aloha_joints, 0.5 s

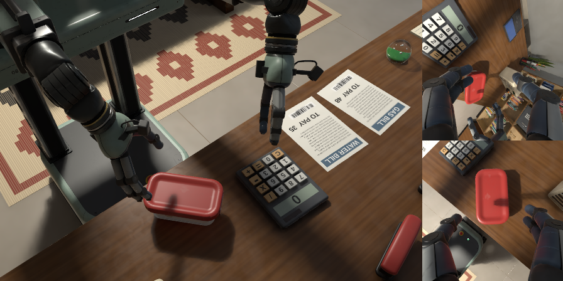R joints 2 92 13 20 -72 44, 575 -106 153, 36 31 -88, 67 -75 0, 110, tips 0 -64 145, 12 63 147, -12 63 147. L joints 5 98 124 31 -72 131, 702 104 233, 44 -45 -77, 60 -50 63, 70, tips 0 44 146, 12 -43 146, -12 -43 147. Torso joints 603. Camera 1029 -300 859, -48 38 -79, 62 78 -1
[0.081, 1.703, 0.124, 0.536, -1.262, 2.293, 0.55, 0.000, 0.044, 0.146, 0.012, -0.043, 0.146, -0.012, -0.043, 0.147, 0.029, 1.610, 0.013, 0.349, -1.248, 0.760, 0.88, 0.000, -0.064, 0.145, 0.012, 0.063, 0.147, -0.012, 0.063, 0.147, 0.603]

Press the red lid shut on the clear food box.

done
